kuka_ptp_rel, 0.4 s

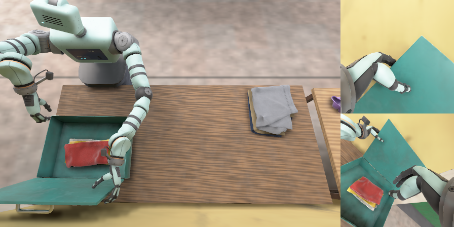R joints 136 40 -74 72 128 -115 99, 547 -6 461, 0 0 -100, 100 1 0, 19, tips 13 24 105, 18 55 105, 3 55 105. L joints 83 39 -31 53 41 -34 124, 838 206 363, 70 -71 -7, -70 -71 7, 63, tips 13 -1 105, 18 -77 106, 3 -78 105. Torso joints 182. Base. Camera 778 482 1135, -33 -1 -94, -1 100 -1

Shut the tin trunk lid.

R: PTP_REL {A1 0.00, A2 0.05, A3 0.00, A4 0.07, A5 0.01, A6 0.00, A7 0.02}
R: GRIP(18.9)
L: PTP_REL {A1 0.20, A2 -1.33, A3 0.53, A4 0.15, A5 -2.07, A6 -0.89, A7 1.50}
L: GRIP(62.9)
